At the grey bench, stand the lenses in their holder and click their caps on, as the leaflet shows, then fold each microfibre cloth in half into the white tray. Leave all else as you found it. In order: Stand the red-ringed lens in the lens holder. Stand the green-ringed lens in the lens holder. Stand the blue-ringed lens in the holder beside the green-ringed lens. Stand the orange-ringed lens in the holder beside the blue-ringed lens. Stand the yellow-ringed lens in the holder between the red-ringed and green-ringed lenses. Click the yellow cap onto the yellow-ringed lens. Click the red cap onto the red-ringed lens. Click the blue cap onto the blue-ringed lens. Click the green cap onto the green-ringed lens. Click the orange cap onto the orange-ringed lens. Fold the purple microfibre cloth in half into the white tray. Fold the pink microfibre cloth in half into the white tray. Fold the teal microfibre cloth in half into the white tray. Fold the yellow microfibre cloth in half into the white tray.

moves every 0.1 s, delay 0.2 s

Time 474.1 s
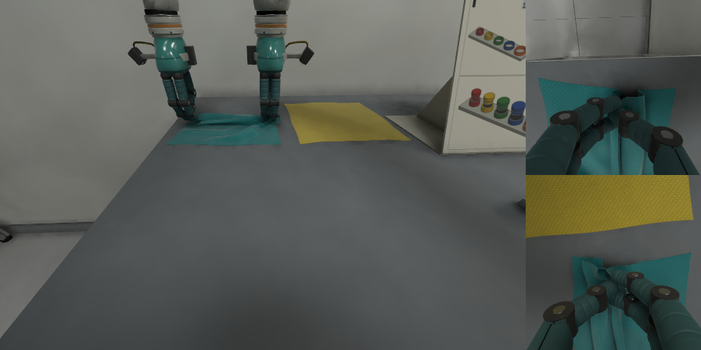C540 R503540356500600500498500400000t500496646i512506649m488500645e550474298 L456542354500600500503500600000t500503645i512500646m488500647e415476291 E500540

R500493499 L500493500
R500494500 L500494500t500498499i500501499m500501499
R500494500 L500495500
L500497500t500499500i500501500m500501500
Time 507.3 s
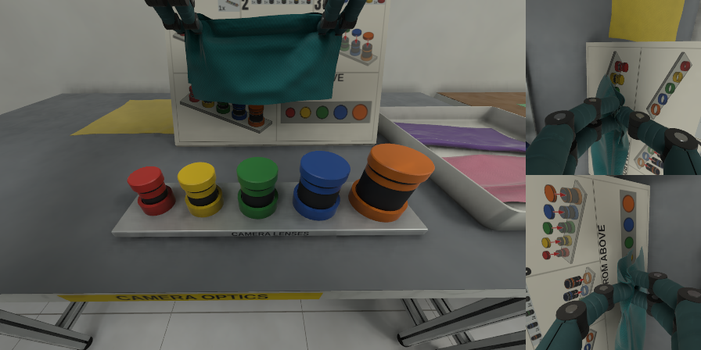C540 R525497331500591542501542409000t500510640i512524645m488523645e597454289 L477500325500591542499458591000t500512644i512498645m488499645e404459287 E500540

B497461501
B498461501
B498462501
B498462501
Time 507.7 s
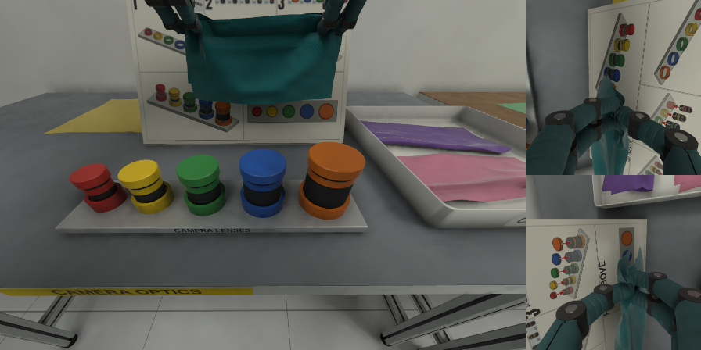C541 R527495333500591542501542409000t500510640i512524645m488523645e600452291 L479499327500591542499458591000t500512644i512498645m488499645e407457289 E500540

B498463502
B497463502
B497464501
B498465501
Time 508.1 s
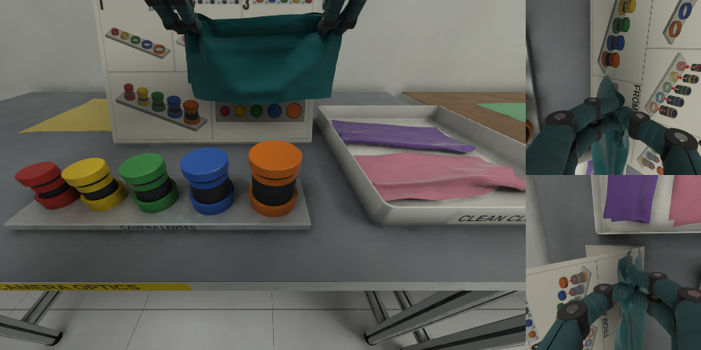C540 R524492331500591542500542409000t500510640i512524645m488523645e596450289 L476496326500591542500458591000t500512644i512498645m488499645e403455288 E500540

B498466501
B498466501
B498467501
B498468501
